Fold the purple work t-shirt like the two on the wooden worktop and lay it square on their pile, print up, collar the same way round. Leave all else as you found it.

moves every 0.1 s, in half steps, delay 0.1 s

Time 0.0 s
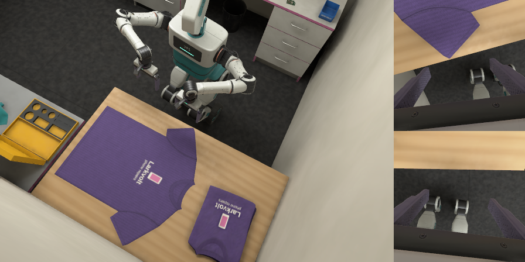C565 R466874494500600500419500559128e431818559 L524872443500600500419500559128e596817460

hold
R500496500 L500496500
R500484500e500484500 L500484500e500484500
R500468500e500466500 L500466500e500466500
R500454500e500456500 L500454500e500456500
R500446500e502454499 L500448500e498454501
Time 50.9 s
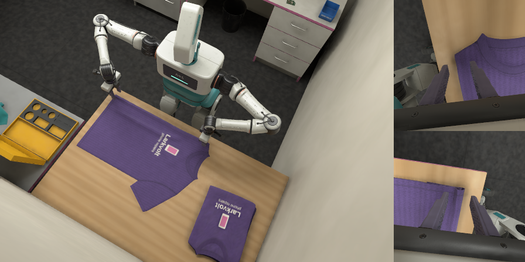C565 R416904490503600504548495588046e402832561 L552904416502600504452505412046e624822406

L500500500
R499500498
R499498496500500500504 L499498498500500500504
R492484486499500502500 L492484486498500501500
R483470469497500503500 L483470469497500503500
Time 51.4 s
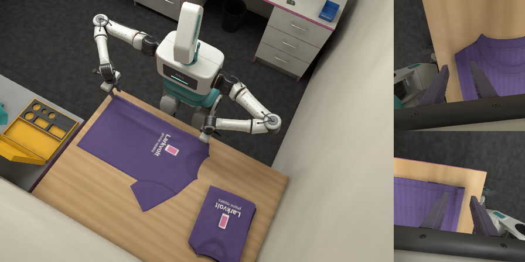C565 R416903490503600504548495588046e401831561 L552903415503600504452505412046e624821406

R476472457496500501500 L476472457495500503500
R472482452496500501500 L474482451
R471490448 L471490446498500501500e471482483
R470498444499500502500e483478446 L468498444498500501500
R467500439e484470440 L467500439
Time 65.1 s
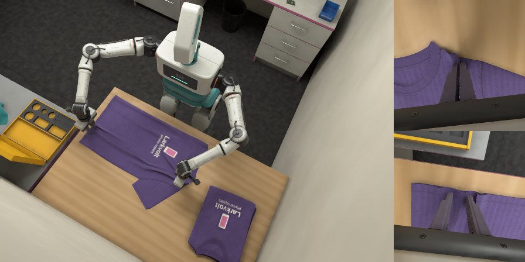C565 R386913433500600499548501588028e395825505 L519913356500600500452500412003e582824390

hold
hold
hold
R501506502500500500496
R501506504
R502506506500500500496
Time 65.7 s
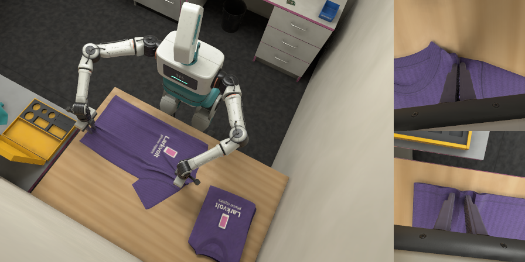C565 R386913433499600499548501588020e395825505 L519913356500600500452500412003e582824390

R502506506
R502506506502500499496
R502506508
R502506508501500498496
R502506508
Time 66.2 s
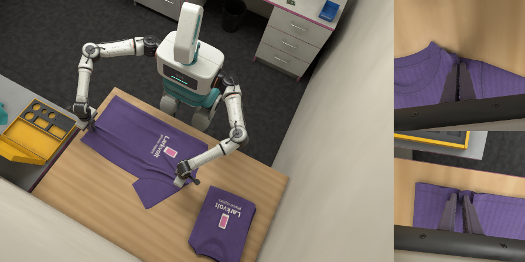C565 R386913434500600499548501588008e395825506 L519913356500600500452500412003e583824390

R502506508502500499497
R504506507
R504506507
R502506508
R502506508
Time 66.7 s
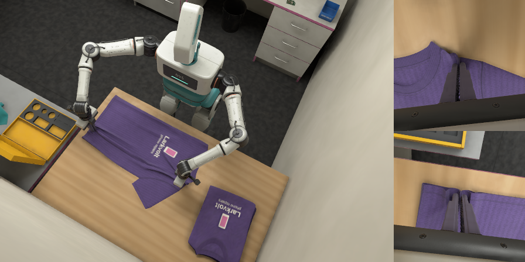C565 R387913435500600499548501588005e395825507 L519913356500600500452500412003e582824390

R502506506500500500490
hold
R501506504502500499500
hold
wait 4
R502500506 L506498507
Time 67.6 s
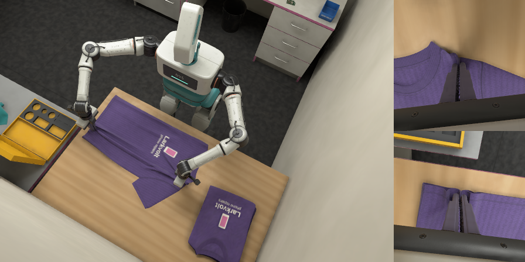C565 R387913435500600499548501588004e395825508 L519913356500600500452500412003e582824390

R502492508504500499500 L510490514502500499500
R502482508 L513482517
R502476506501500498500 L513478519503500497500
R503472510503500497500 L515476523
R505470511 L513474525504500499500e518478505
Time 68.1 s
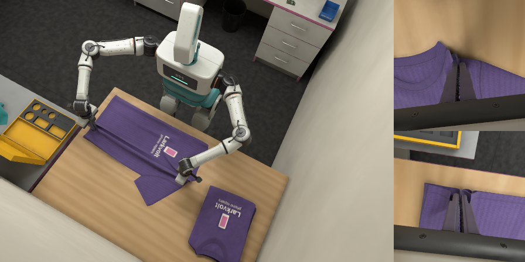C565 R388909437501600501548498588004e395823509 L521909360501600502452502412003e587822390

R508468512504500499500 L518470528504500499500
R509466516506500498500 L519466532505500497500
R511464524505500497500e500480515 L519464532505500497500
R514462527505500497500 L520462534505500497500
R517460531505500497500 L521460538505498497500
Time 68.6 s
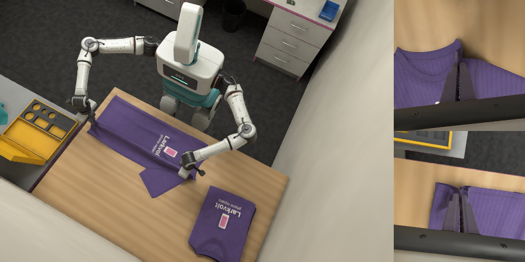C565 R390900442503600505548494587004e394819513 L526900369503600505452506413003e594816392

R518458537506500498500 L521460540505500497500
R521456540506500498500 L523458539505500497500
R522456542507500496500 L524456541507500496500
R522454544507500496500 L524456541
R522454544507498496500 L522456544505500497500
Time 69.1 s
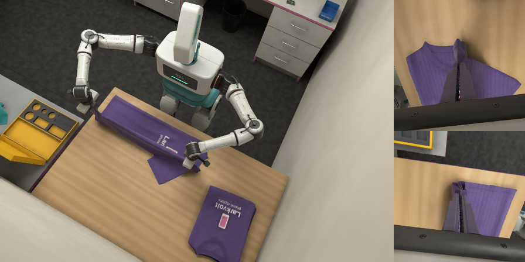C565 R396888452505599510548489587004e394816522 L532888380505599510452511413003e601812396

R524454541 L524454543507500496500
R523456539505500497500 L524454541507500496500
R521454540507500496500 L524456541505500497500
R521454540 L524458541505500497500e521482515
R521456540506500498500 L524458541505500497500
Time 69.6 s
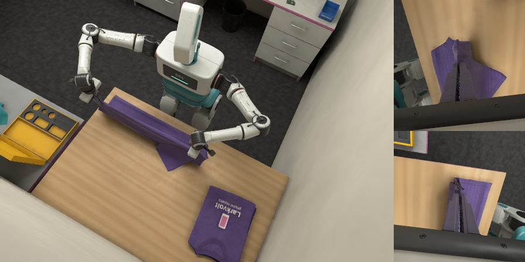C565 R401876462508599514547484587004e394815528 L538877390508599513452515413003e606809398

R521458540505500497500e504490522 L521458540505500497500
R521460538505500497500e504490524 L521460538505500497500
R520462536506500498500e503494520 L520462536
R520464534506500498500e502498516 L520464534504500499500
R517464533e503498518 L519466532505500497500
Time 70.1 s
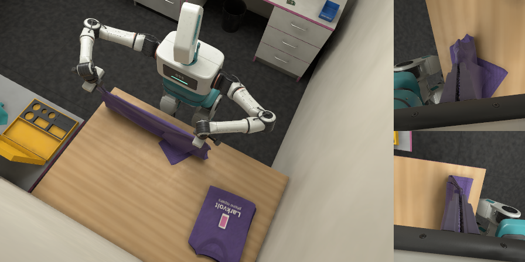C565 R407865473509598517547481586004e395813535 L544866401509598517453519414003e611806402

R517468531503500497500e504494515 L516468529
R516470529503500497500 L514470527503500497500
R514474527504500499500e506488513 L513474525
R513476524504500499500e508480514 L512478522504498499500
R512480520e510476514 L511480518
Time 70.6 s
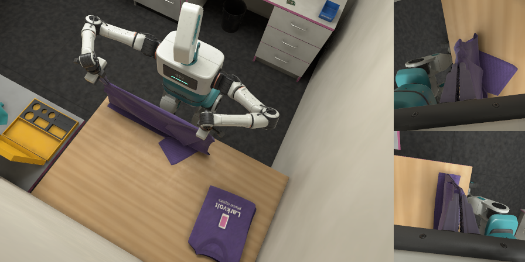C565 R412856481511598519547478585004e396811540 L548857409511597520453523415003e614803405

R509484516e510478514 L509484516
R505490509501500498500 L505490509
R501496504 L503496503
R498500501502500499500
hold
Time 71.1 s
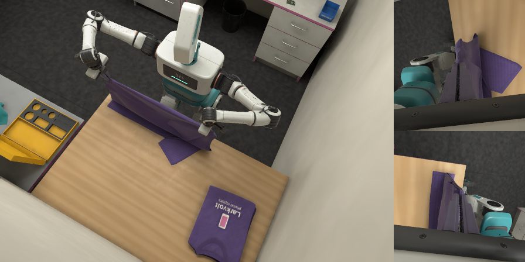C565 R414852485512597521547476585004e398807543 L550854412511597521454524415003e616803406

R500500500
hold
hold
hold
hold
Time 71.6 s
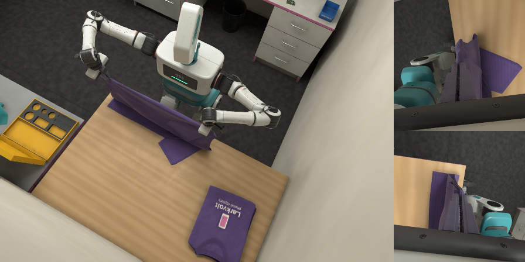C565 R413852485512597521547476585004e398807543 L550854412511597521454524415003e616803406

hold
hold
hold
hold
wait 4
R501508504 L501508504
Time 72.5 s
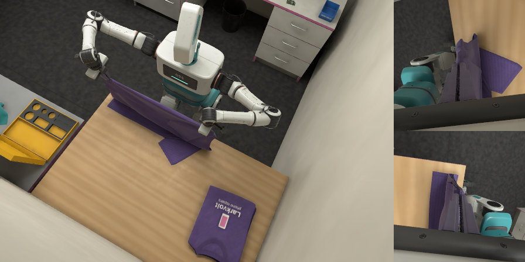C565 R413852485512597521547476585004e398807543 L550854412511597521454524415003e616803406

R503516505 L504516507
R503520505 L504518507
R501518504 L503518503
R501516502 L500516500
R499516498 L499514498
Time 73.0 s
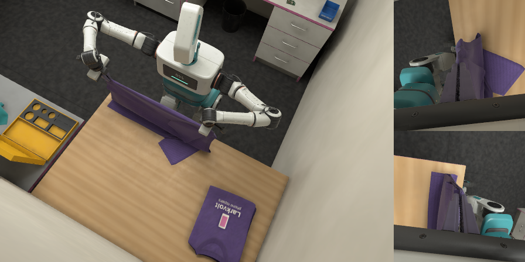C565 R414857486512597521547476585004e398810544 L551858414511597521454524415003e617805406

R496516493 L496512493501500498500
R492514488502498499500 L492512488
R489510482 L491510482504500499500
R488508480502500499500 L490508478
R488506480 L490506478
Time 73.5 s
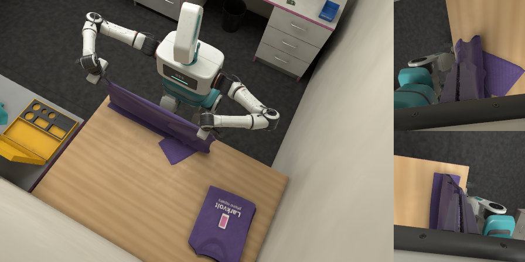C565 R412860483512597522546475585004e397810542 L549861410512597523454526415003e615806405

R488506478502500499500 L488504480
R488504478502500499500 L488502480501500498500
R487502476502500499500 L488502478
R487504476 L488504478
R488504478502500499500 L490504478e486492495
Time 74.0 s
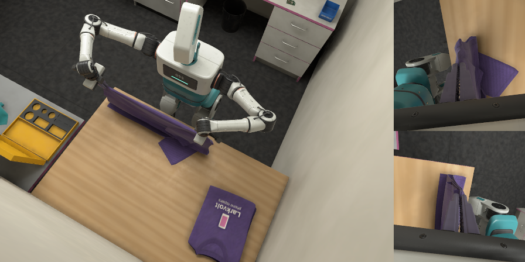C565 R409862476513596524546473584004e397807534 L545862404513596524454527415003e610805402

R488506478 L490506478502500499500
R488510478 L488508478
R488512478 L488512480
R488512480502500499500e502490479 L488514480
R488514480 L490516480502500499500
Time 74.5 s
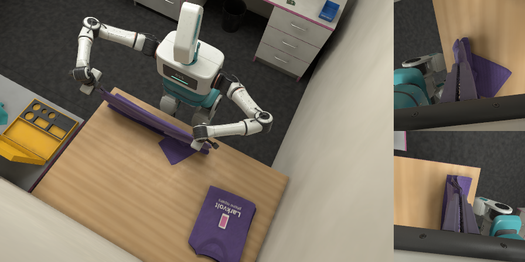C565 R406864471513596525546472584004e397805530 L543865399513596525454528416003e607805400

R488516480 L491516482
R489518482 L491516484
R491516484502500499500 L491516484499500498500
R491518484 L491518484
R491520484 L492520486502500499500
